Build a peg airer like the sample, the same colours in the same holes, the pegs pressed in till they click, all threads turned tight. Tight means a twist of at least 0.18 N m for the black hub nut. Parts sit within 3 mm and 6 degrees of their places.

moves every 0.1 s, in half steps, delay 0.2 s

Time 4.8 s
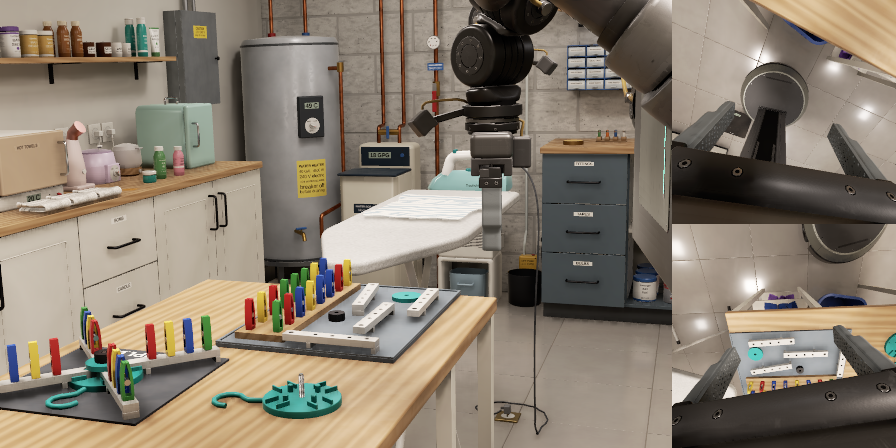C510 R570540638500600500482500402110e631457645 L548554520500600500518500598110e526458468

hold
B500500497
B500500489
B500500477
R502500502 B500500466
R504500502 B500500456
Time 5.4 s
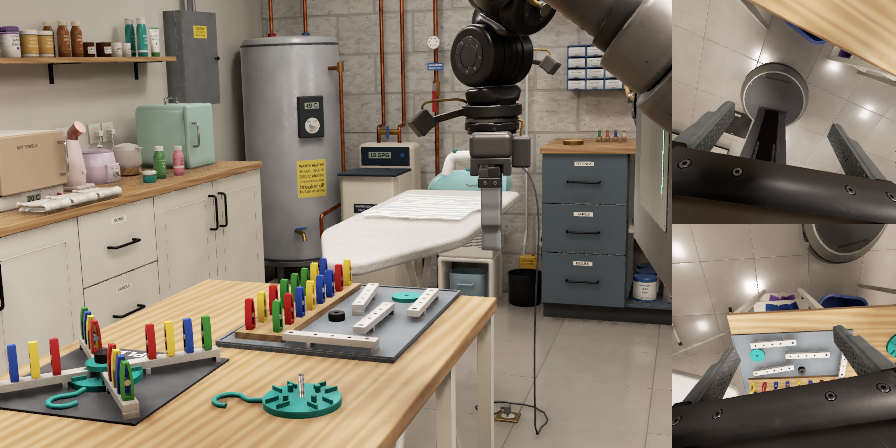C510 R574540640500600500479500402110e636457645 L548554523500600500521500598110e525458471

B500500447
R504500500 B500500438
L502500500 B500500433
B500500428
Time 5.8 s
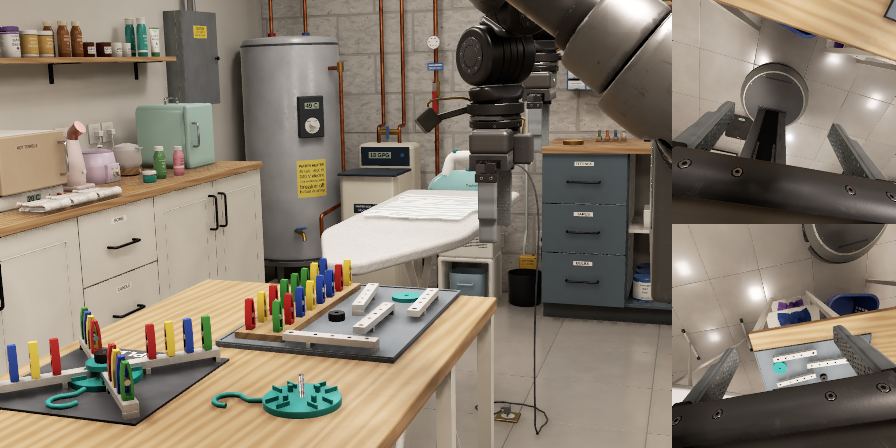C510 R593540646500600500466500406110e651457643 L552554533500600500534500594110e522458482

B500500424
B500500422
B500500422
B500500422
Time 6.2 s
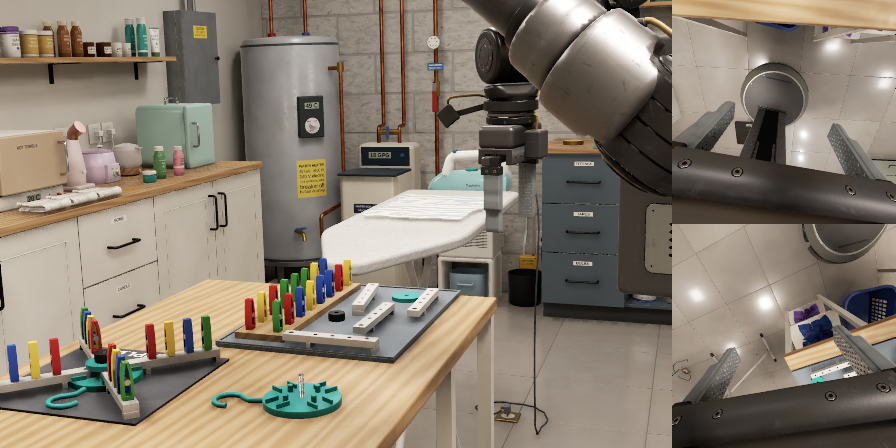C510 R625540649500600500446500416110e681458634 L560554549500600500554500584110e519458505

B500500427
B500500429
B500500436
B500500444
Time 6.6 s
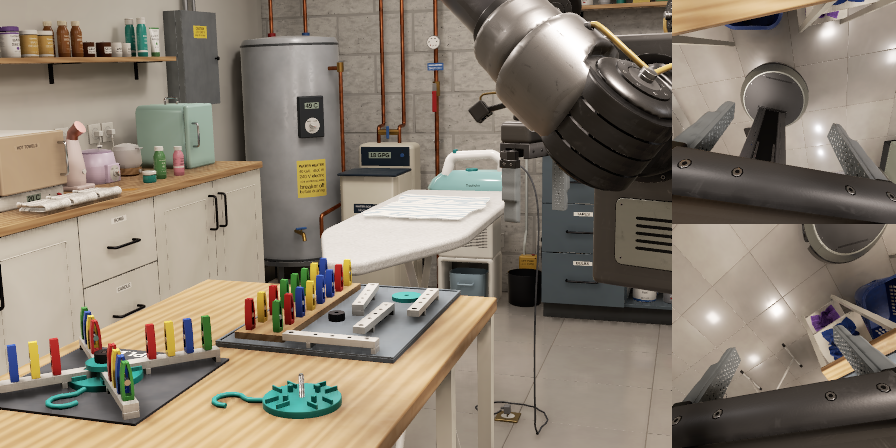C510 R662540645500600500427500432110e715458613 L573554564500600500574500568110e524458535

B500500452
B500500463
R496498500 B500500473
B500500484
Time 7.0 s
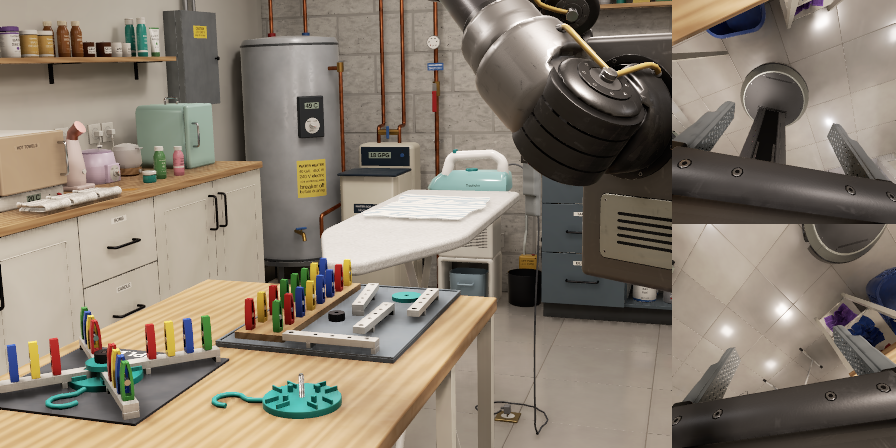C510 R682540638500600500417500444110e730458599 L583554571500600500583500556110e529458550

R496500502 L496500500 B502500495
B512500500
B527500501
B541500501
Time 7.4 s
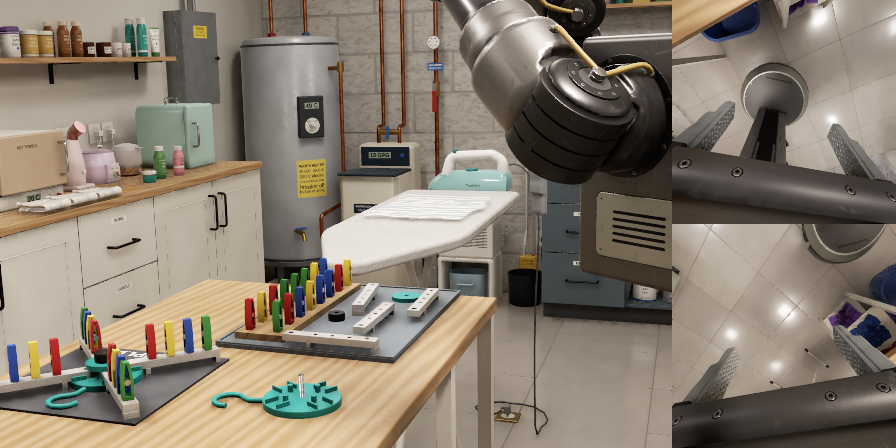C510 R685540637500600500416500446110e731458598 L584554573500600500584500554110e529458554

L493504512 B549500501
B553500501
B550500501
B538500500
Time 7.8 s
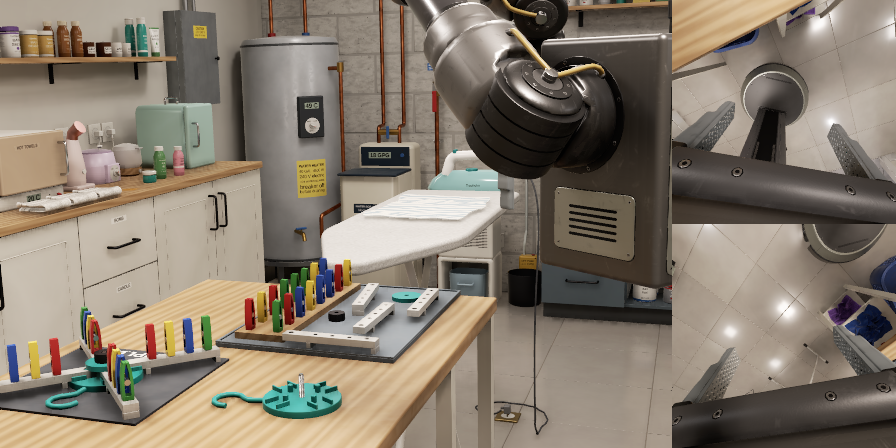C510 R675540653500600500416500446110e724458610 L574555589500600500584500554110e522458566

B523500500
B508500501
B500500507
B499500517
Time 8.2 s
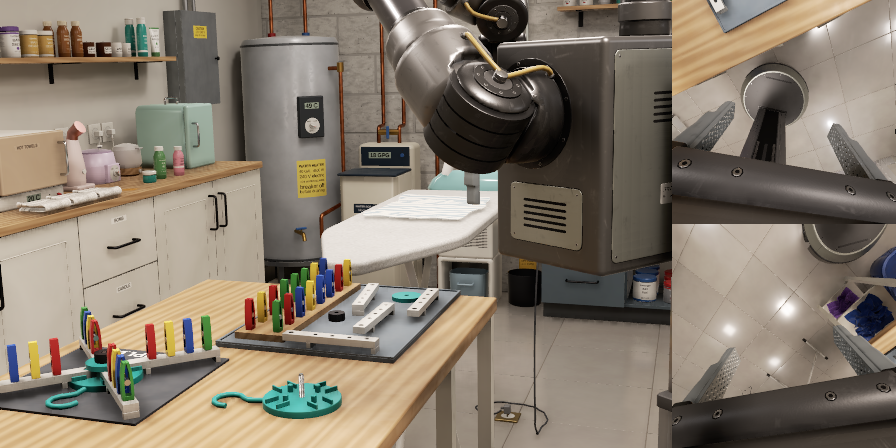C510 R667540666500600499416500446110e714457625 L565555601500600499584500554110e512458581

R498498498 B500500528
B500500536
L492502503 B500500545
R496500500 B500500553
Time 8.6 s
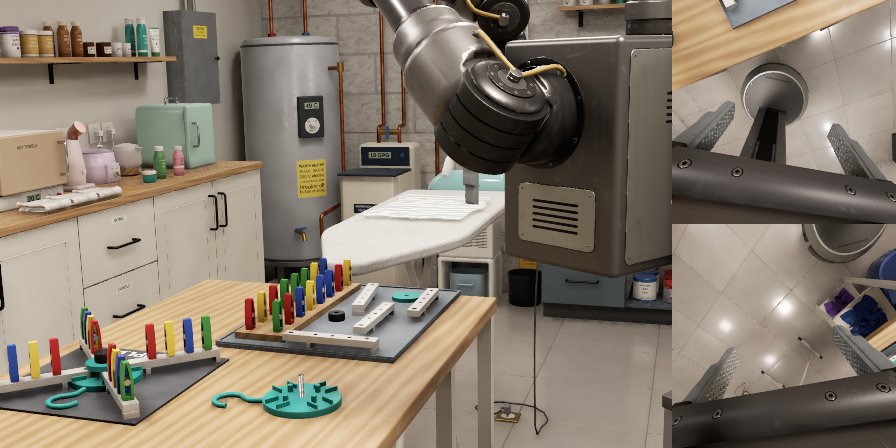C510 R657540669500600500420500440110e707457632 L562554597500600500580500560110e509458573

B500500561
B500500566
B500500572
B500500576
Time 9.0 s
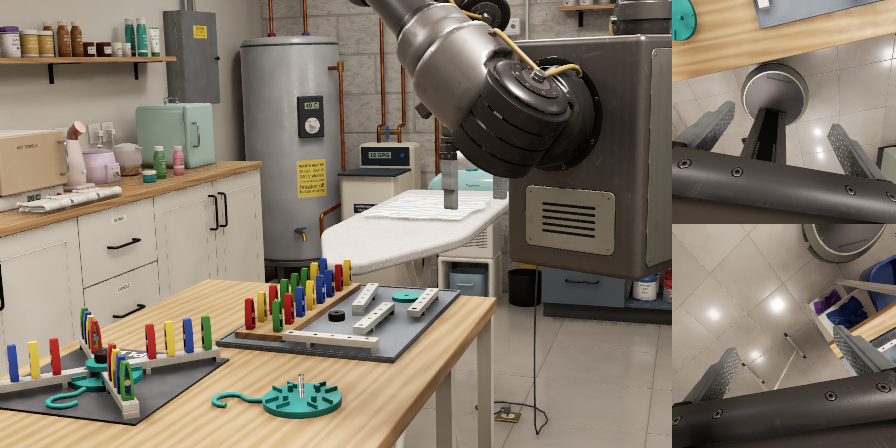C510 R632540675500600500432500427110e687457648 L551554587500600500568500573110e503458555

B500500579
R498498498 B500500580
B500500581
B500500580
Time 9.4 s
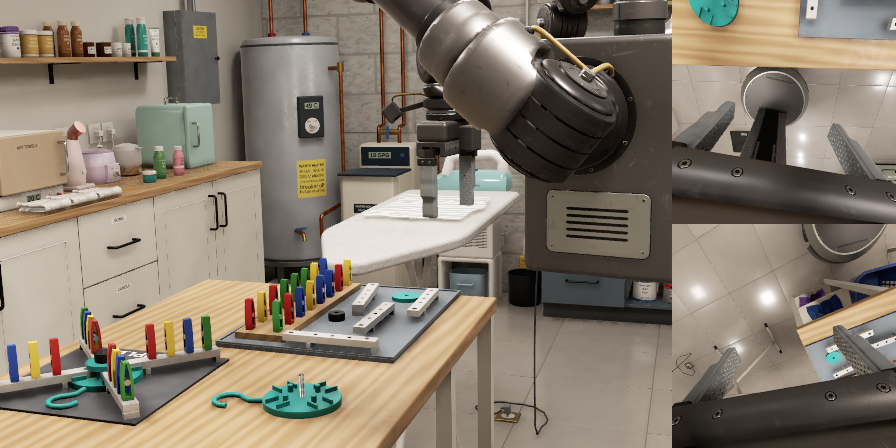C510 R597540677500600500451500413110e658457664 L539554572500600500549500587110e501458529

B500500578
B500500574
B500500570
B500500564
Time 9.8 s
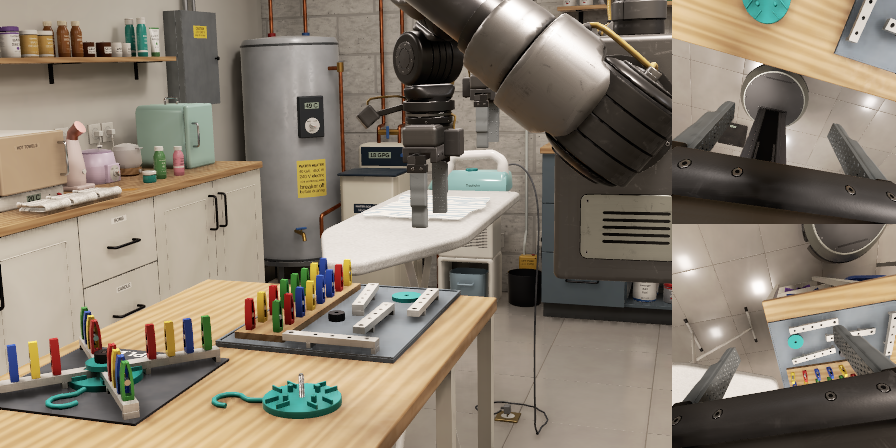C510 R564540671500600500473500404110e625457672 L532554555500600500527500596110e505458504

B500500558
R502500500 B500500550
B500500542
R504500502 B500500533
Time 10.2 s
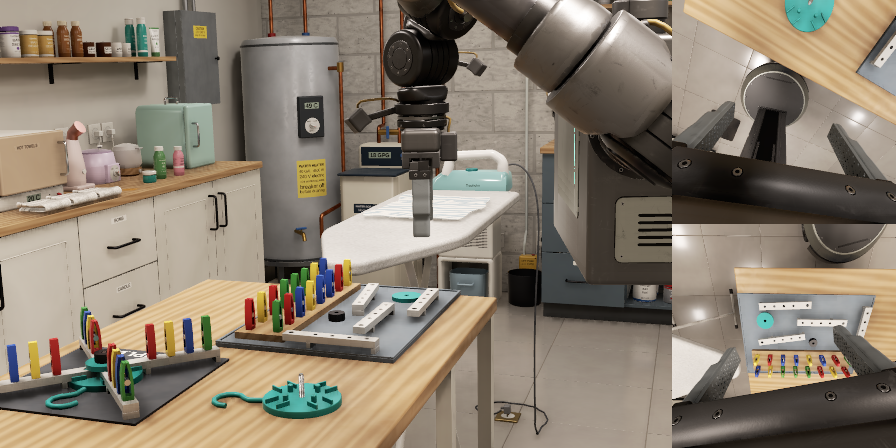C510 R540540660500600500491500400110e600457673 L529554541500600500509500600110e512458487

B500500523
L502500502 B500500514
hold
R502500502
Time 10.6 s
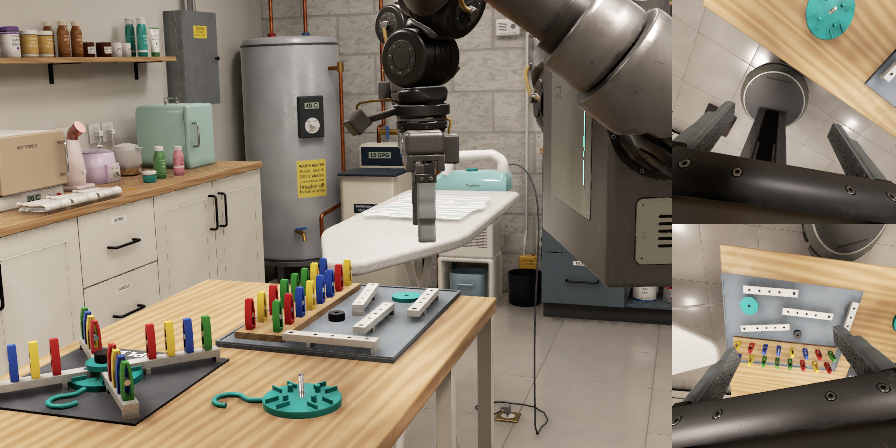C510 R531540655500600500499500400110e590457672 L529554535500600500501500600110e516458479

hold
hold
hold
hold
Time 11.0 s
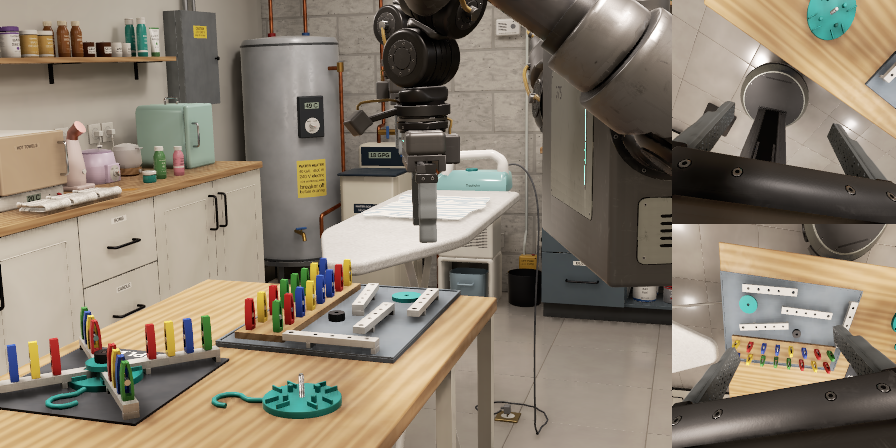C510 R531540655500600500499500400110e590457672 L529554535500600500501500600110e516458479

R500494500 L500494500
R500482500e500482500 L500482500e500482500
R500464500e500464500 L500464500e500464500
R502452498e500454498 L500452498e500454498
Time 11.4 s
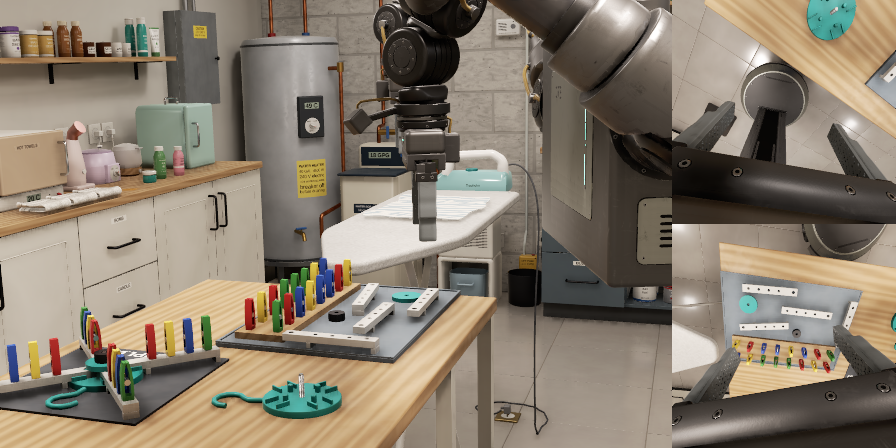C510 R531538655500600500499500400110e590456672 L529553535500600500501500600110e516457479

R502448498e502452496 L502448498e502452496
R500450498e502454498 L502452500e502454498
R500456500e500456500 L500456500e500456500
R500458500e500458500 L500458500e500458500
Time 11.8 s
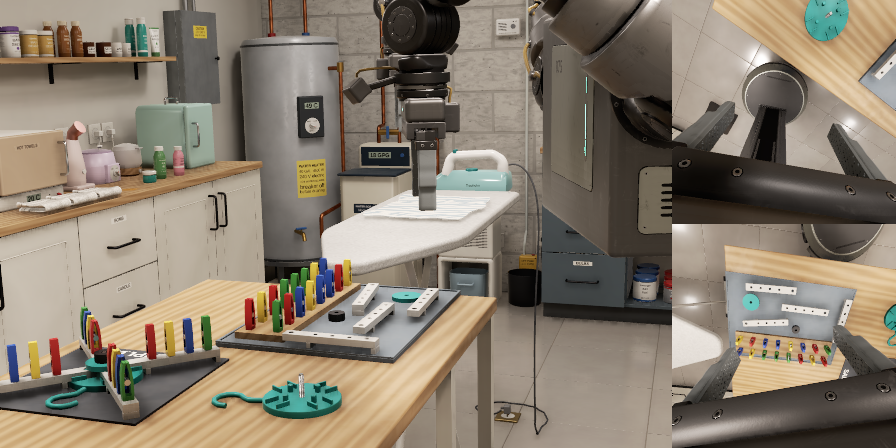C510 R531527655500600500499500400110e591446671 L529542535500600500501500600110e516447479

R500462500e500460500 L500460500e500460500
R500464500e498464502 L500464500e498464502
R500474500e496468506 L500474500e494468506
hold
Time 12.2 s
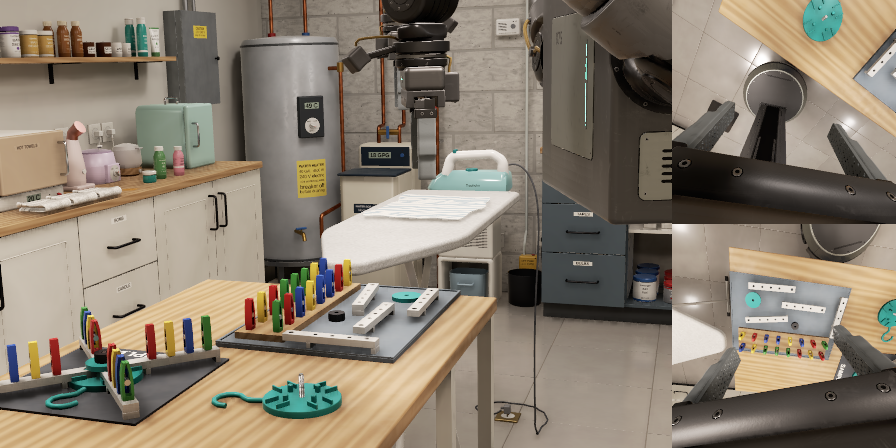C510 R531520655500600500499500400110e591439671 L529534535500600500501500600110e516440479

R500498500
hold
hold
hold
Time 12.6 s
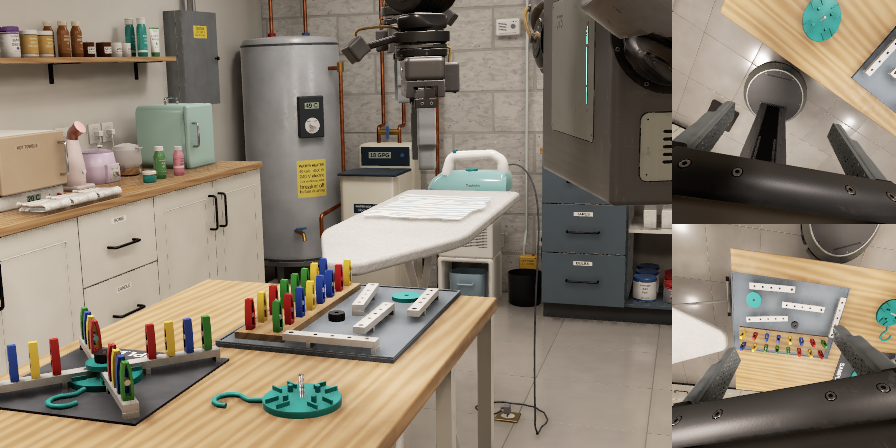C510 R531518655500600500499500400110e590435672 L529532535500600500501500600110e516436480

R510530505500488500460e503514512 L495498466500492500500
R519564513500476500460e505522518 L485500435500484500500
R527586516500468500460e506538529 L478500412500480500500
R529594518500464500460 L477500402500478500500
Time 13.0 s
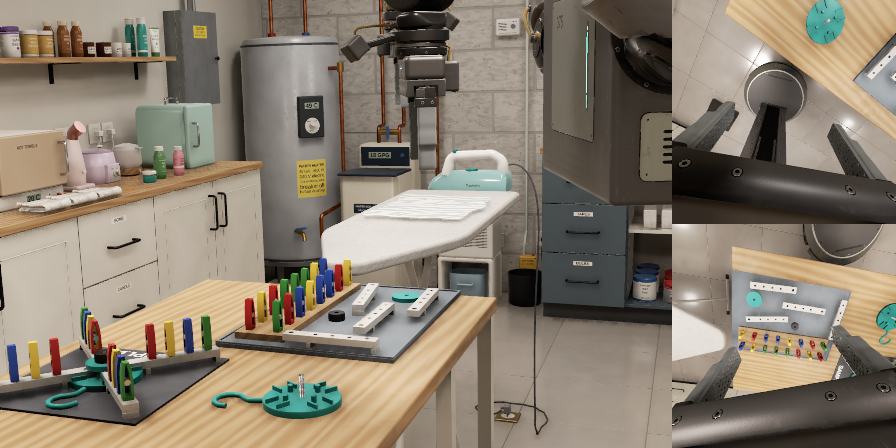C510 R533524657500600500507500400093e590438674 L527532529500600500496500600110e515436473

R529598518500462500460 L477500398500476500500
R531596520502462500460 L479500400500476500500
R530596522502464500500 L479498400500478500500e522508395
R531598520500464500500 L477498398498478500500e530508396
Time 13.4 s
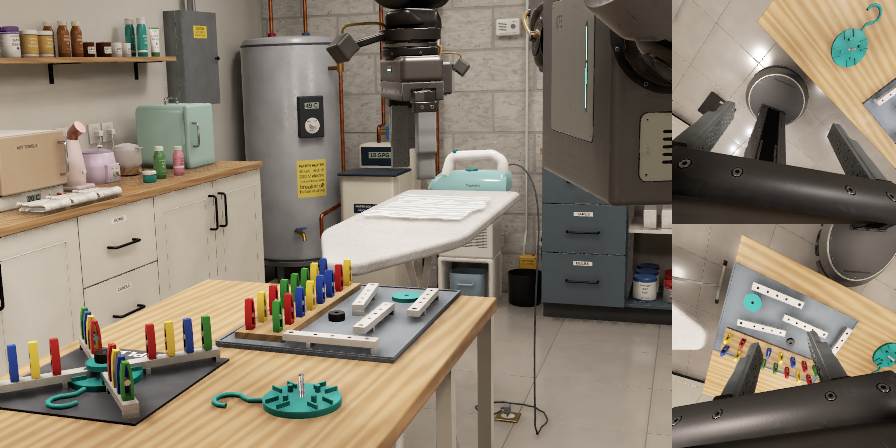C510 R539545661500600500534500406039e591452683 L522532508500600501479499598110e515438450

R527596516500464500500 L477498400498476500500e533514400
R523598510502462500500 L477500400498476500500e536520398
R514600495502462500500 L477500398500476500500e543522401
R504596476500464500500 L477500398500476500500
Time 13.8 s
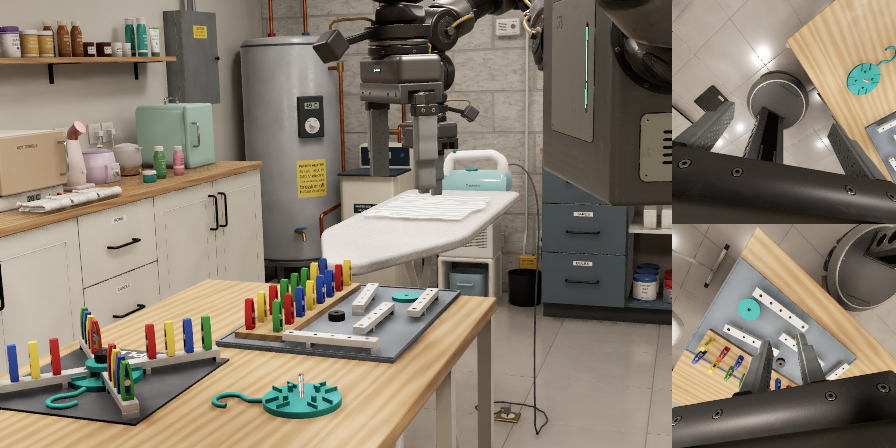C510 R544564664501600499555499417028e592463688 L518532489500600500464500593110e520440433

R491584453500464500500 L477500400498478500500
R480568438500466502500 L477500406498478500500e551520430
R480540448502476502500e472642500 L485500437498484500500e539502459
R484518467502484500500e470578494 L492498469e521494484
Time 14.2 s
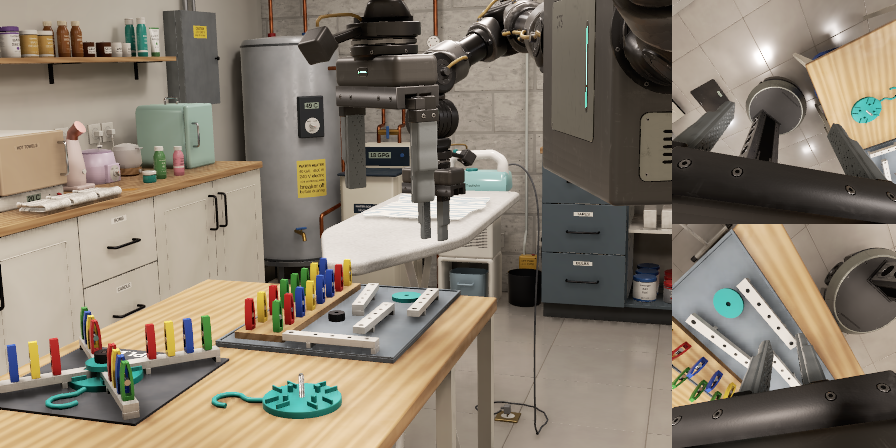C510 R543584656500600499578499437028e586494693 L513532465500600501447500585110e533447408

R486504477500490500500e468526496 L497498488498498502500e508494497
R487506479500492500500e470512496 L497500488498496502500e508498495
R488504477500492500500e468508496 L495500486500496500500e509502493
R488504477500490500500e468508494 L495500484
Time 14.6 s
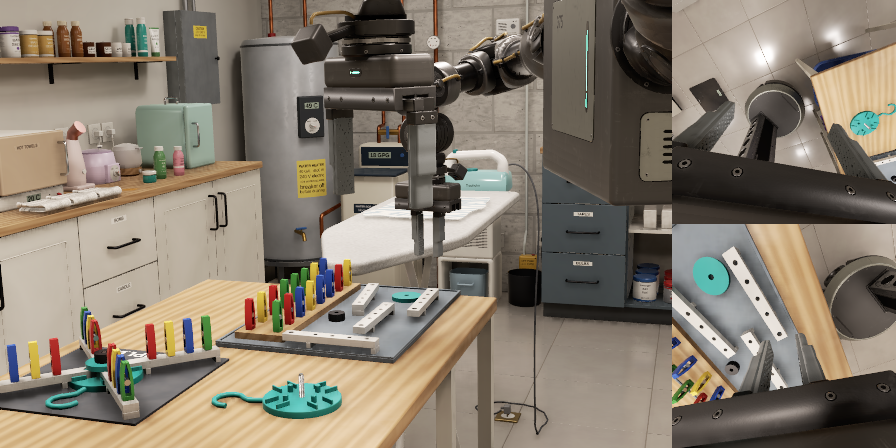C510 R541587650500600500583500444028e581504692 L512532460500600500444500583110e536446406

R490504477500492500500e470506494 L497500484500498500500
R490506477500492500500e467506492 L497500486500496500500
R479506460500484500500e443506488 L499498492
R466506439500476500500e411504477
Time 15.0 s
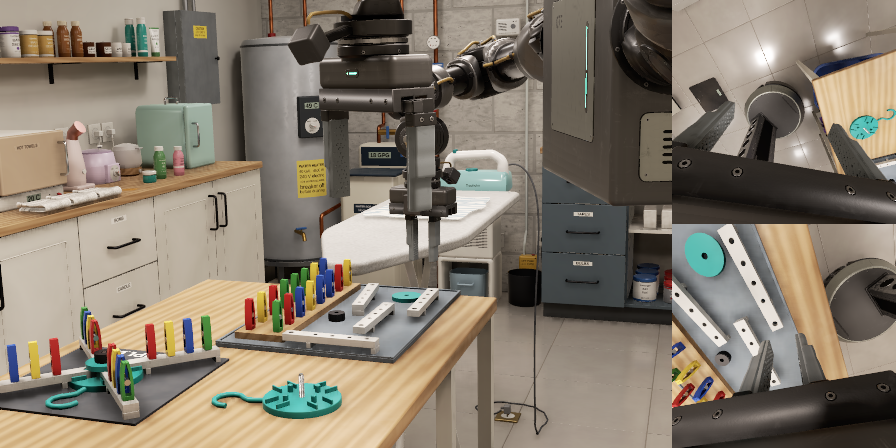C510 R538588644500600500587500450028e573506690 L511532457500600500442500581110e538447403

R457504427500470500500e390506462
R454504416500466500500e381504449
R451504408500462500500e374496439
R451504408500462500500e377486429
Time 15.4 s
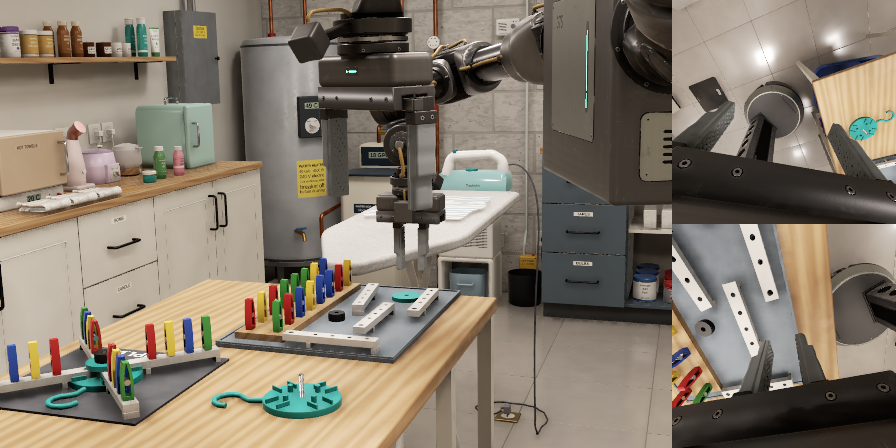C510 R529590630500600500595500470028e551507683 L511532456500600500441500581110e539447403

R451506406500464500500e380474419
R449506406500464500500e386462411
R448504410500464500500e400456408
R451504408500462500500e413464405
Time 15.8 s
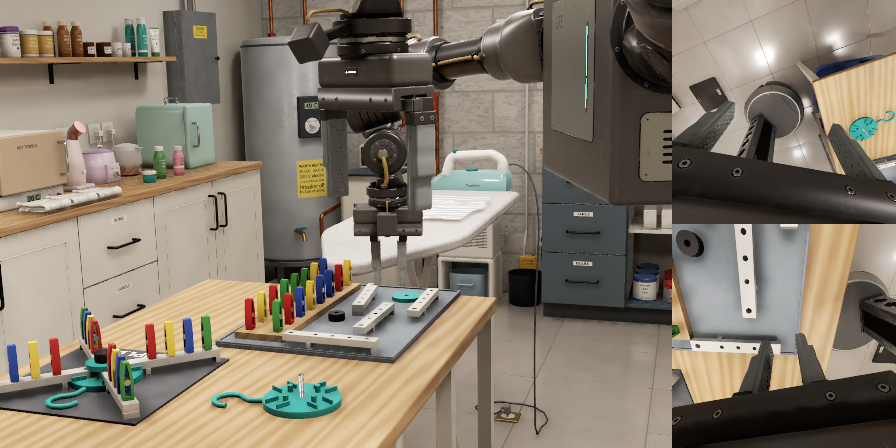C510 R519591610500600500600500497028e525502666 L511532456500600500441500581110e539447403

R451504408500462500500e423470398 L500500500
R451504408498464500500e439484403
R449506408498464500500e449496408 Le500504500
R448504410500462500500e457502409 Le500500500
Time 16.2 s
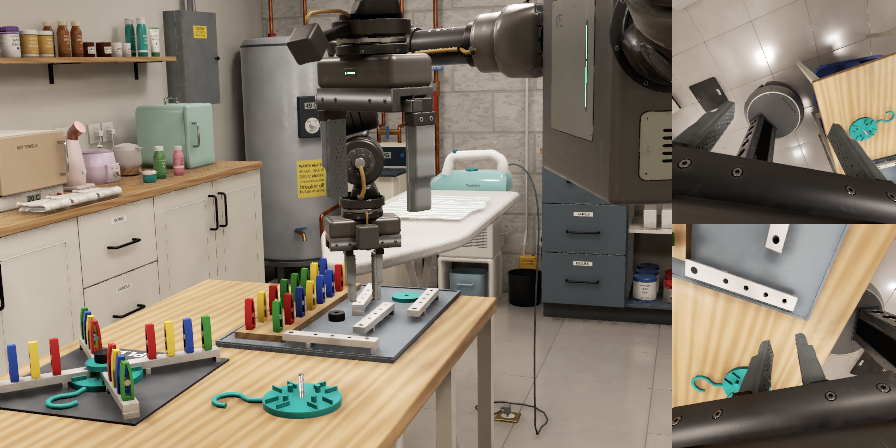C510 R508592590500600500597500525028e508496644 L511532456500600500441500581110e539447403

R449504408500462500500e463504407
R451506408500464500500e469506407
R451510408498462502500e473502406
R450516410498462502500e479506406
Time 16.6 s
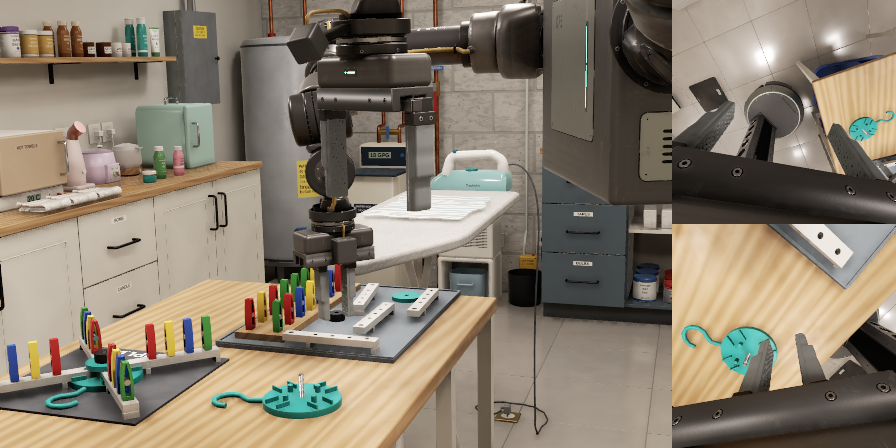C510 R497593571501600501586499550028e500497624 L511532456500600500441500581110e539447403

R456524421500468502500e486516415
R470540444500480500500e494542439
R482540469500490500500
R491524487
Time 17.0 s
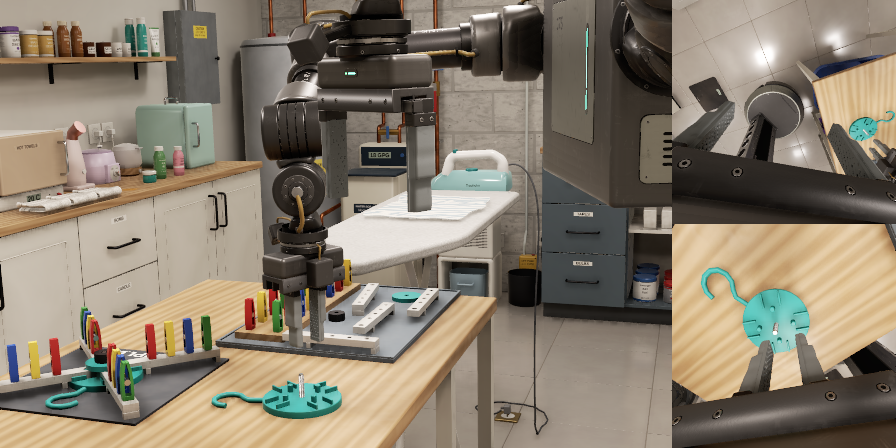C510 R488599554501600501573499569028e497501607 L511532456500600500441500581110e539448403

hold
hold
hold
hold
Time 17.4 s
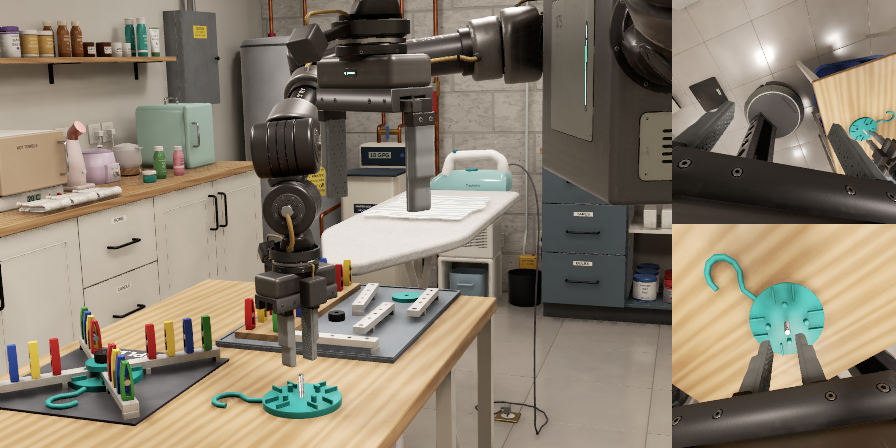C510 R487602552500600500571500570028e497503604 L511532456500600500441500581110e539447403

R502510506
R501522512
R501528510
R500526506
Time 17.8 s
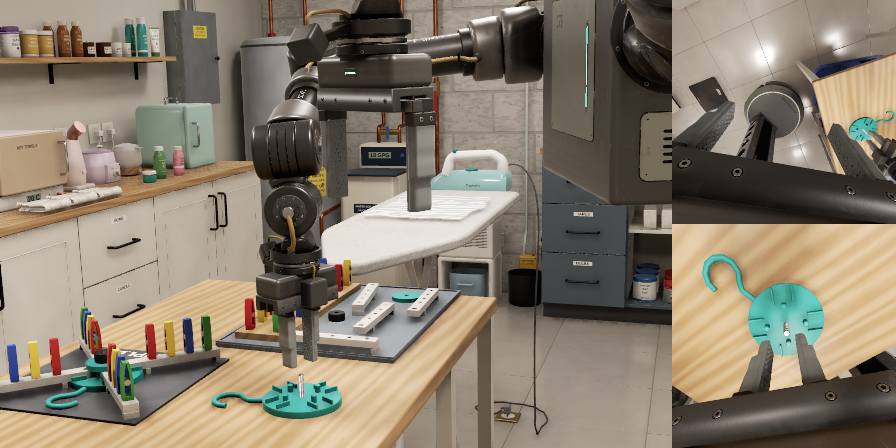C510 R487604553500600500572500570028e497505605 L511532456500600500441500581110e539447403

R500526500
R500526498
R500522500
R500518500
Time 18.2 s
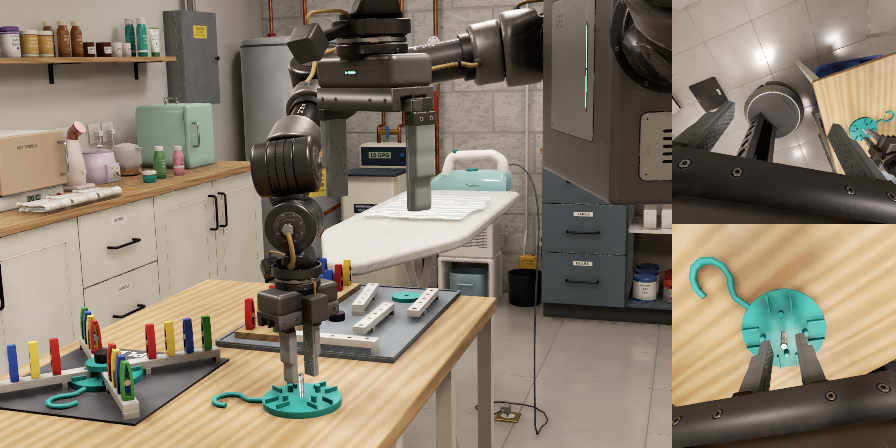C510 R487610554500600500572500570028e498509605 L511532456500600500441500581110e539447403

hold
hold
hold
R500500500500500500472
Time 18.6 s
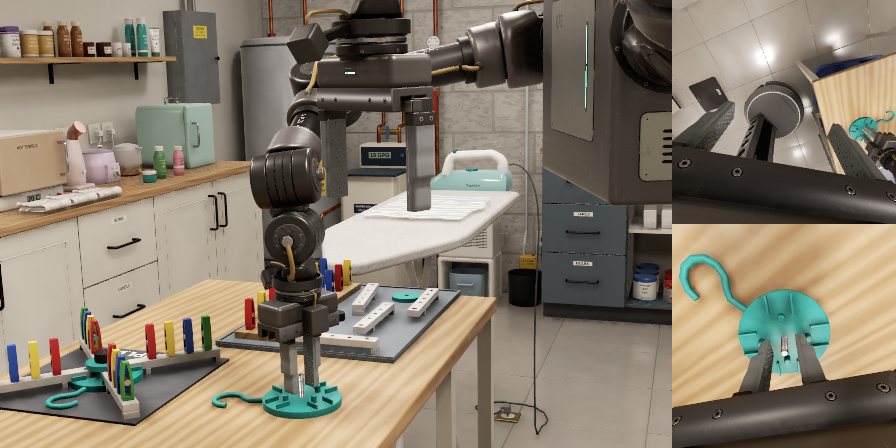C510 R487612554500600500572500570028e498511604 L511532456500600500441500581110e539447403

hold
hold
hold
hold
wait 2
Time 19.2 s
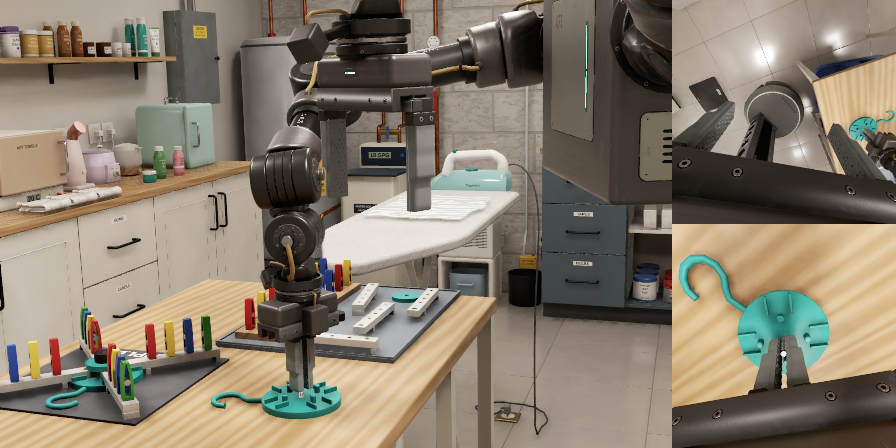C510 R487612554500600500572500570007e498511604 L511532456500600500441500581110e539447403

hold
R502488500
R501478508500502500500
R501478540500512502500
R503488572498522500500
R504508577498524500500
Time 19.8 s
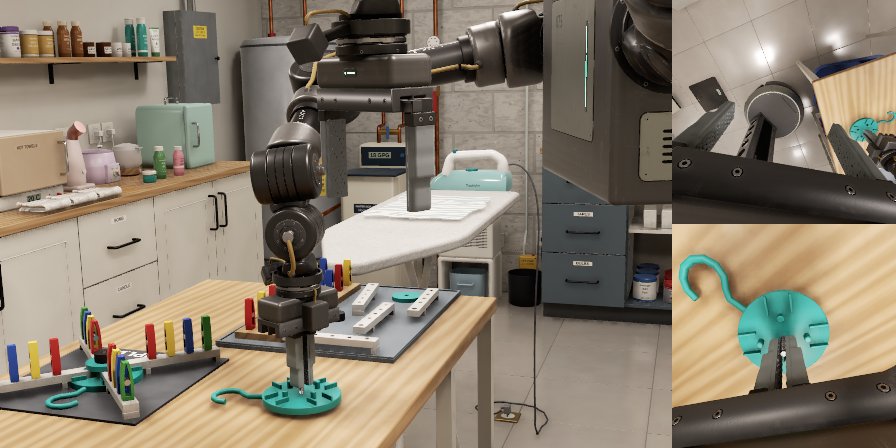C510 R487610555500600500573500569006e498509608 L511532456500600500441500581110e539447403

R504524560500518500500
R502520534500510500500
R499506510
hold
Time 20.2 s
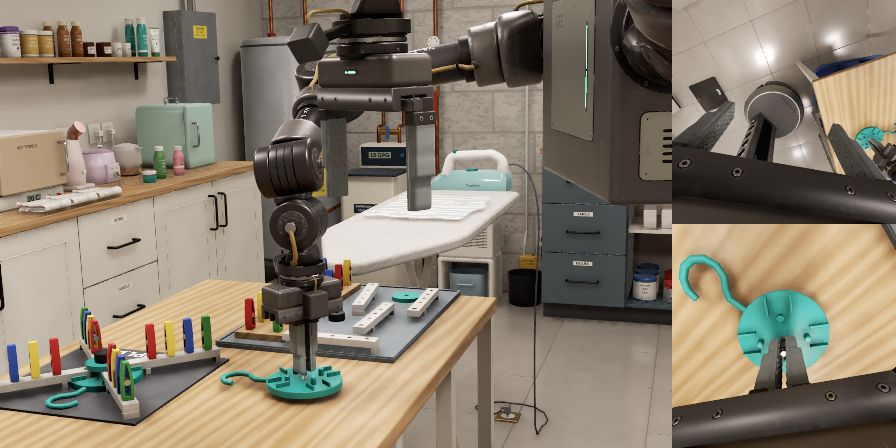C510 R488612569500600500582500557006e501511620 L511532457500600500441500581110e539447403

hold
hold
hold
R500500500500500500524
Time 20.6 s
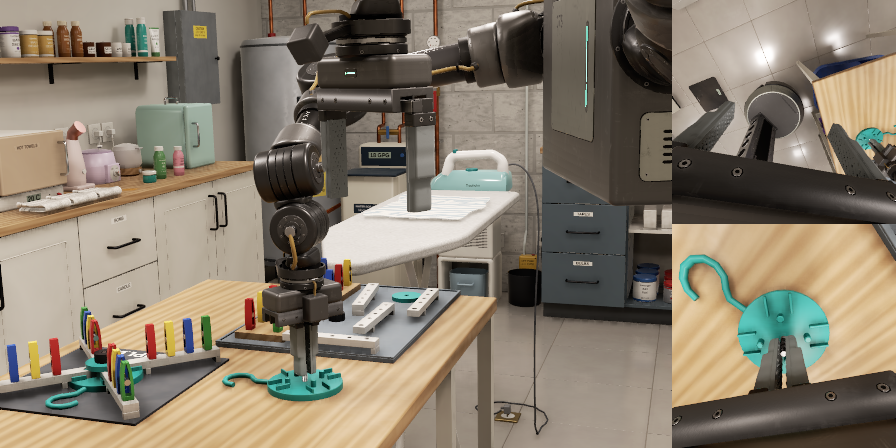C510 R488612569500600499582501557006e501511621 L511532456500600500441500581110e539447403

hold
hold
hold
hold
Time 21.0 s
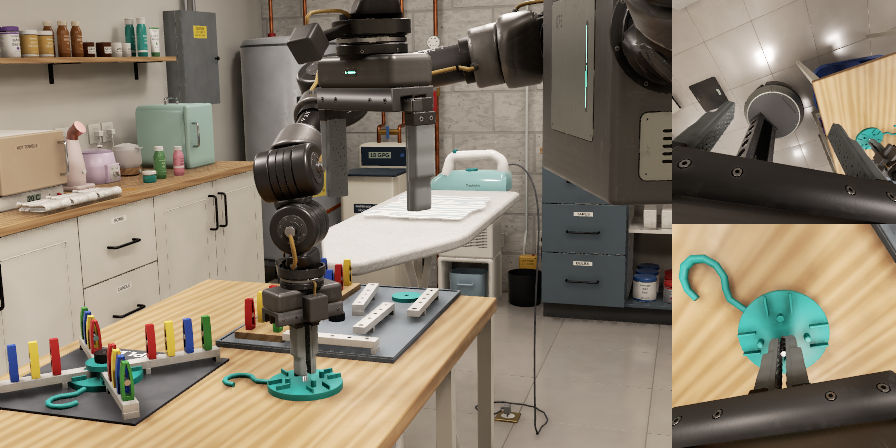C510 R488612569500600500582500557015e501511620 L511532456500600500441500581110e539447403

hold
R500488500e496488496
R500468500e496474502
R507450513500492500500e499460518
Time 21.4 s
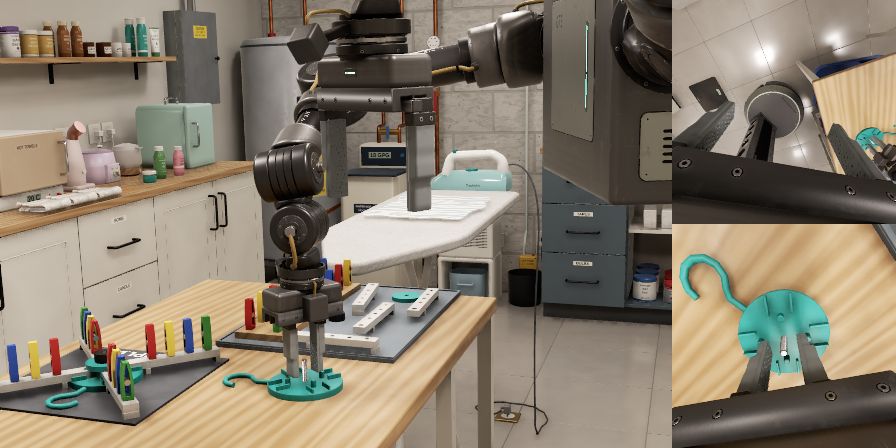C510 R488612569500600499582501557030e501511620 L511532456500600500441500581110e539447403

R521442536500478500500
R534450561500462500503
R546468582500446500500
R551486592500436498500
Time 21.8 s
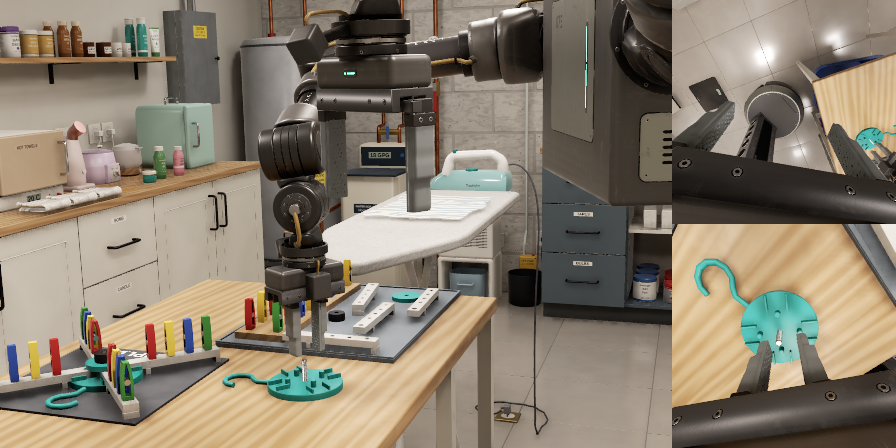C510 R490602574499600500576501565030e502501629 L511532456500600500441500581110e539447403

R553494594500432498500
R551496594502432500500
R553500594502432500500e552484584
R555500594500432500500
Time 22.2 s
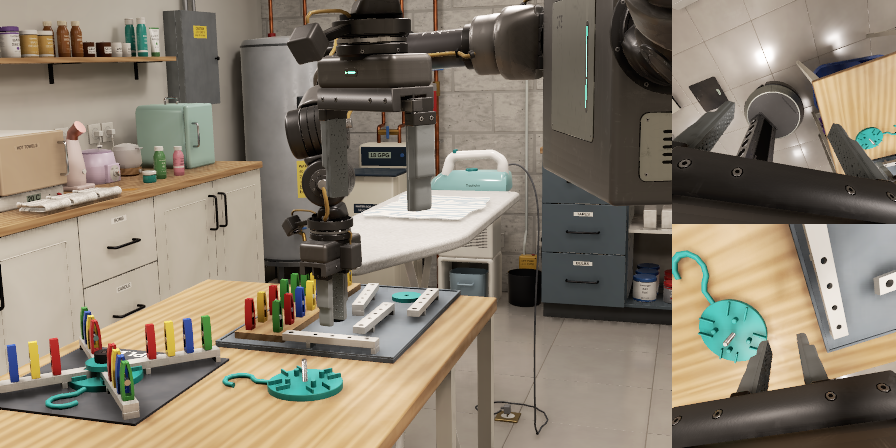C510 R501598594500600499538501593030e511497648 L511532456500600500441500581110e539447403

R555500596500432500500
R555502594500434498500e582504588
R553502594500432500500e594512587 Le502504500
R553502594500432500500e604508582
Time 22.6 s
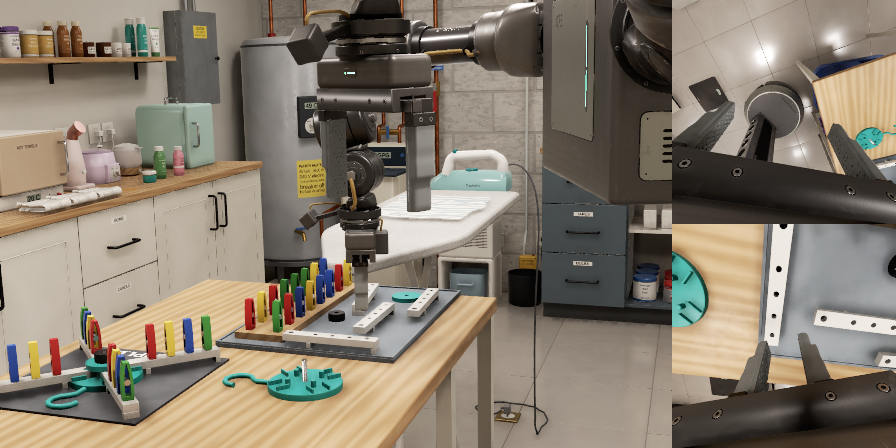C510 R512598614500600500489500599033e526496667 L511532456500600500441500581110e539447403

R553500594502432500500e607504572
R553504592502432500500e615512567
R553506594500432500500
R551508594500432500500
